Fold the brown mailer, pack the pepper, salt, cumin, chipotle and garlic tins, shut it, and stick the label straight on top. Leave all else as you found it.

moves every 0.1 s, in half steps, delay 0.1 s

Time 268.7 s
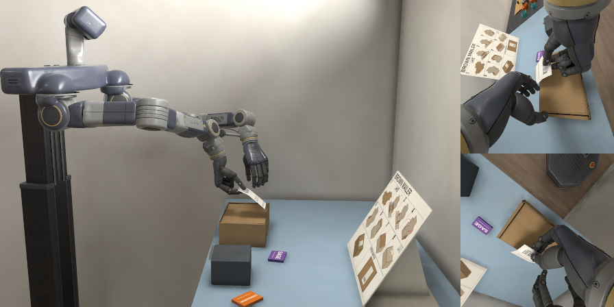C512 R508615667585550487450586508000t516541624i525551625m507552625r490543556l478542551e439542614 L521614688500599514475487596051t515485625i521419626m504420625r487420622l473419611e458567752

L524496476512524508500t500502500l500499499
L510496488507512503500i500499500
L500498500l500501500
hold
hold
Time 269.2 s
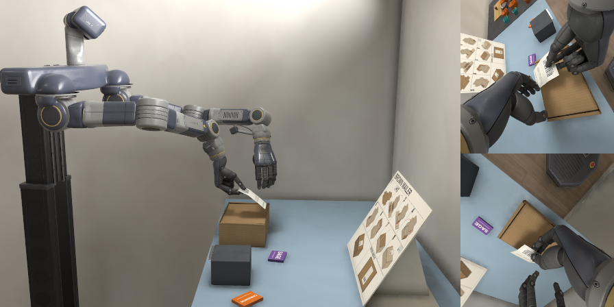C512 R508615667585550488450586508000t516541624i525551625m507552625r490543556l478542551e439542614 L525613684498598521490479597050t515485624i521420626m504421625r487420622l473418609e462562741

hold
hold
R497498494 L495498497
R497498494 L495498497
hold
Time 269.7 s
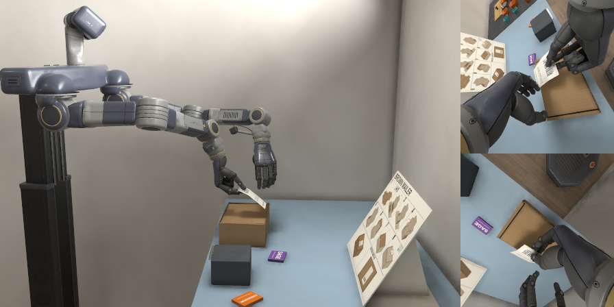C512 R508615666585550488450586508000t516541624i525551625m507552625r490543556l478542551e438542614 L525613684498598520490479597050t515485624i521420626m504421625r487420622l473418609e462562741

hold
R494514501500502500500 L488514476
R492528499498504500500 L479530451
R489532498498504498500 L478538441
R487530498498504498500 L478534445
